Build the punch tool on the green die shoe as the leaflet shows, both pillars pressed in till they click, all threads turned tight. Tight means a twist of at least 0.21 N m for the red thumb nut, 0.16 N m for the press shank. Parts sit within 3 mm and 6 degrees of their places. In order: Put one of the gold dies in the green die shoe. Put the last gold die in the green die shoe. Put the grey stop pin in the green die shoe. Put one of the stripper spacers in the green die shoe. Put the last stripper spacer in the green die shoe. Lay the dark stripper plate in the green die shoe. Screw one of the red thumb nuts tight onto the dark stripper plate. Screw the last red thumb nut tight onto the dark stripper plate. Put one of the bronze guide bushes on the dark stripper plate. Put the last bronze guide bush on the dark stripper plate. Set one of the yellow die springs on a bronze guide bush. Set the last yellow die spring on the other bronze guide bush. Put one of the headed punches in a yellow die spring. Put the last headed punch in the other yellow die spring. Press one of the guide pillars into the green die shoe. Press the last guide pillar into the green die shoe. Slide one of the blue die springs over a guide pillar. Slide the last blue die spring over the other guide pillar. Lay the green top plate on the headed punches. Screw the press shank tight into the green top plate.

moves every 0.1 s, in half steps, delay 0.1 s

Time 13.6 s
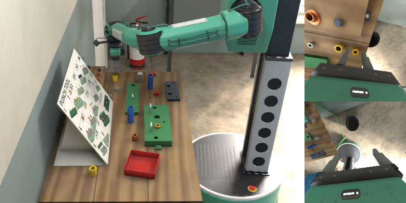C532 R508658762500600499509500600110e559617837 L459732692500600500498500600041e501656611

L502512499
hold
hold
L503498498500500500460
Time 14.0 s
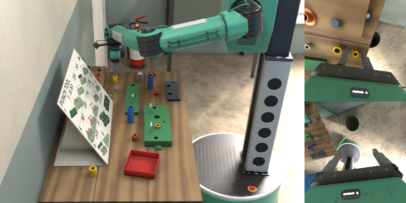C532 R508658762500600499509500600110e559617837 L459734692500600500498500600041e502658611

hold
L502498499
hold
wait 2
L505478496
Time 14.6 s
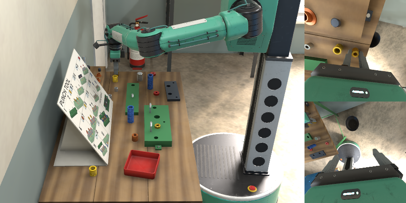C532 R508658762500600499509500600110e559617837 L459734692500600500498500600023e502658611

L510460487
L525446464e505470456
L545446437e514466428
L557458418e523472411
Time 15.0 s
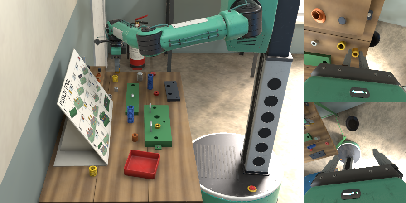C532 R508658762500600499509501600110e559617837 L462728689500600500498500600023e502654606

L562474409e531482407
L562488409e538490407
L563494406e543494411
L563498406e549494412
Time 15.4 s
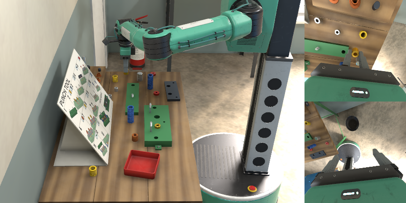C532 R508658762500600499509500600110e559617837 L474721672499600500498500600023e509649586

L561500405
L561502405
L561500405
L559500404
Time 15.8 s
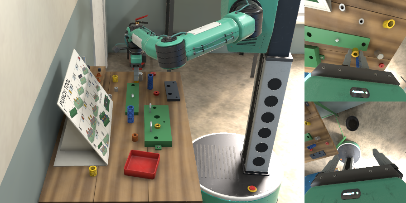C532 R508658762500600499509501600110e559617837 L486721652500600500498500600023e521648566

L556500404
L553500404e583490431
L550500403e588486435
L549500402e595488440
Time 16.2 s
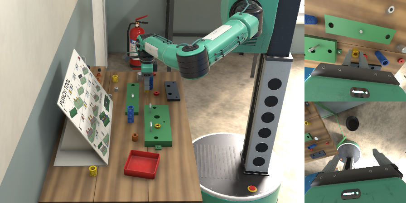C532 R508658762500600500509500600110e559617837 L498722632500600500498500600023e539647549

L545500402
L537500398
L528502397
L514502405
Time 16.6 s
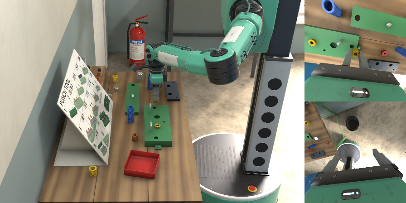C532 R508658761500600500509500600110e559617837 L507722610500600500499500600023e561644537

L502506419
L494512448
L494514475
L497510492
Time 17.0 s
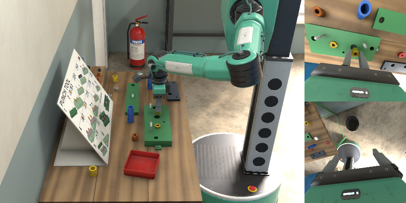C532 R508658761500600500509500600110e559617837 L508724593500600501499499600023e575643532

hold
hold
L503496500
hold
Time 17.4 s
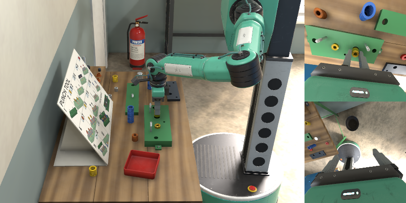C532 R508658761500600500509500600110e559617837 L508726592500600500499500600023e575644532

hold
L501498504
hold
hold
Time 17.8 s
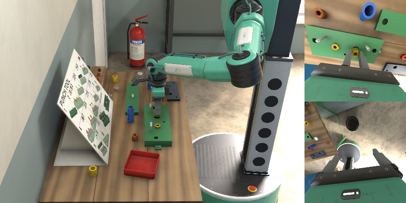C532 R508658761500600500509500600110e559617837 L508726592500600500498500600023e575644532

L501496502
hold
hold
L503504500
L503510500
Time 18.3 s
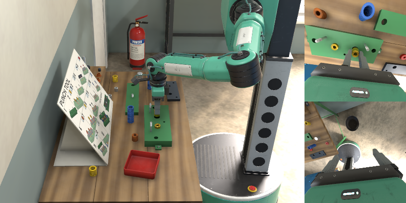C532 R508658761500600500509500600110e559617837 L508726592500600500498500600023e574644532

L501514502
L501514502
L503518500
L503518500
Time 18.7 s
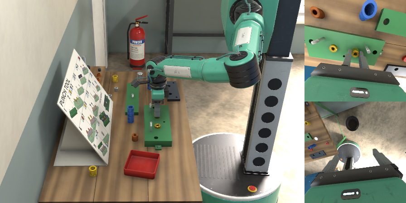C532 R508658761500600500509500600110e559617837 L508729592500600500498500600023e574644533

L501510502
hold
L503498500
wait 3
L503500500500500500511
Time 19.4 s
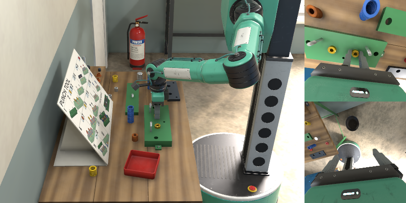C532 R508658761500600500509500600110e559617837 L508731592500600500498500600023e573645533

hold
hold
L501498502
L501486502
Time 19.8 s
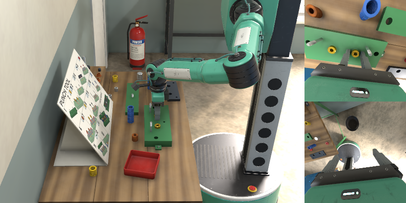C532 R508658761500600500509500600110e559617837 L508732592500600500498500600034e573645533

L501466502
L496438508
L489412518
L475414536500500500496
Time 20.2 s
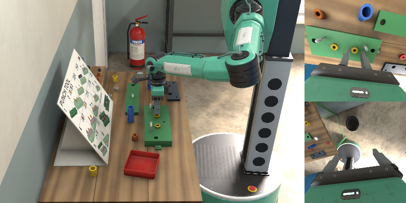C532 R508658761500600500509500600110e559617837 L507722593500600500498500600034e574644532

L457442559e425492523
L441472578e396494537
L434490589e387496546
L432500593
